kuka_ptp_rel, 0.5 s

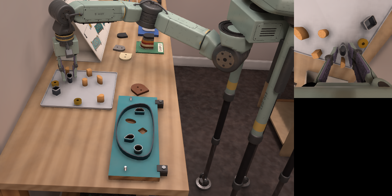R joints 44 100 -82 72 -83 100 -72, 829 -84 37, 0 0 -100, 98 19 0, 30. Torso joints 586. Base. Camera 740 935 687, -17 -78 -60, -98 17 6

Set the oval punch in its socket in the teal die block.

PTP_REL {A1 -0.01, A2 -0.05, A3 -0.07, A4 -0.01, A5 -0.03, A6 -0.07, A7 0.32}
GRIP(14.9)
